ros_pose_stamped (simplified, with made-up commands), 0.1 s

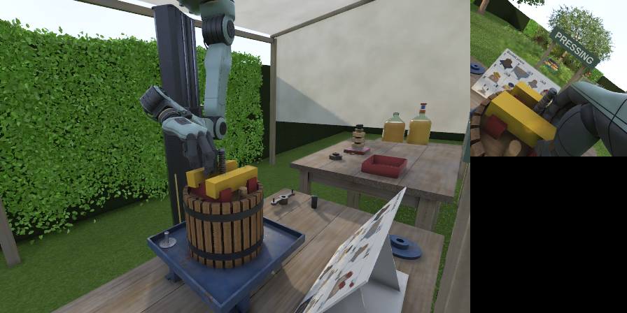R 167 -458 323, 24 -11 -96, 85 -46 26, 31, tips 20 29 149, 30 79 150, 8 79 150, -14 52 67. Base. Camera 412 -1020 519, -25 93 -26, 97 25 -3
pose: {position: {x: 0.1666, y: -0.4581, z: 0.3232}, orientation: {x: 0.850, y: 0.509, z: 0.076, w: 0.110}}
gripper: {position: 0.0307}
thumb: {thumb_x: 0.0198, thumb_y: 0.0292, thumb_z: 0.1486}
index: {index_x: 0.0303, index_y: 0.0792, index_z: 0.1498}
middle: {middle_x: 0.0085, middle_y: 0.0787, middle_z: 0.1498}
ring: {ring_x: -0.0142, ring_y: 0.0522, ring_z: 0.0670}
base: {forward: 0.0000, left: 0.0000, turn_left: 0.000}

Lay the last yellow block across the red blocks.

pose: {position: {x: 0.1691, y: -0.4592, z: 0.3204}, orientation: {x: 0.855, y: 0.510, z: 0.059, w: 0.075}}
gripper: {position: 0.0162}
thumb: {thumb_x: 0.0218, thumb_y: 0.0521, thumb_z: 0.1426}
index: {index_x: 0.0296, index_y: 0.0680, index_z: 0.1468}
middle: {middle_x: 0.0080, middle_y: 0.0686, middle_z: 0.1466}
ring: {ring_x: -0.0143, ring_y: 0.0523, ring_z: 0.0670}
